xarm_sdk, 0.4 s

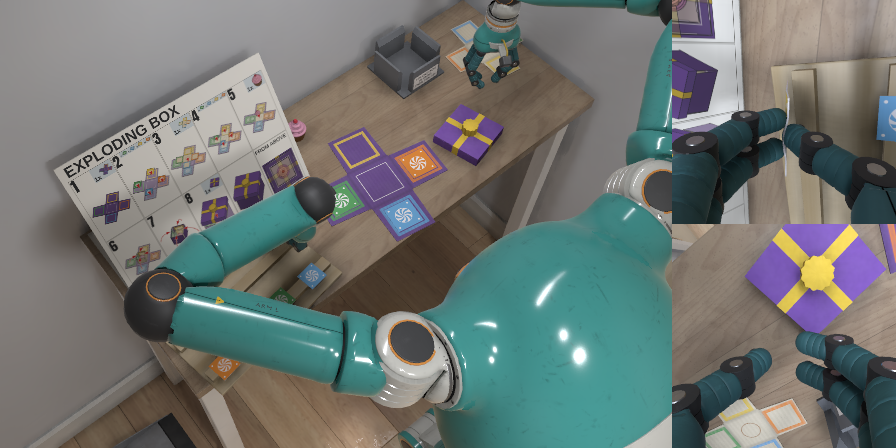R 523 -332 910, -1 -1 -100, 43 90 -1, 16, tips 0 -17 145, 12 16 146, -12 16 146. L 466 199 871, 41 4 -91, -91 -8 -41, 0, tips 0 7 145, 12 -6 146, -12 -6 146. Base. Camera -162 503 2021, 43 -29 -85, -56 -83 0
right.set_servo_cartesian([522.5, -332.3, 909.7, -179.4, -0.6, 154.3])
right.set_gripper_position(107)
right.move_thumb(0.0, -17.2, 145.5)
right.move_index(11.5, 16.0, 146.3)
right.move_middle(-11.5, 15.5, 146.4)
left.set_servo_cartesian([466.4, 199.0, 870.8, -155.9, 0.5, -85.0])
left.set_gripper_position(0)
left.move_thumb(0.0, 7.5, 145.0)
left.move_index(11.5, -6.3, 146.4)
left.move_middle(-11.5, -6.1, 146.0)
base.move(0.0, 0.0, 0.0)

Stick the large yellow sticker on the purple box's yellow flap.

right.set_servo_cartesian([522.5, -332.3, 909.8, -179.4, -0.6, 154.3])
right.set_gripper_position(111)
right.move_thumb(0.0, -17.9, 145.5)
right.move_index(11.5, 15.6, 146.5)
right.move_middle(-11.5, 15.4, 146.8)
left.set_servo_cartesian([507.8, 114.5, 870.6, -155.5, 0.4, -87.6])
left.move_thumb(0.0, 2.1, 142.7)
left.move_index(11.5, -2.2, 144.8)
left.move_middle(-11.5, -2.1, 144.2)
base.move(-0.1, 0.0, 0.0)
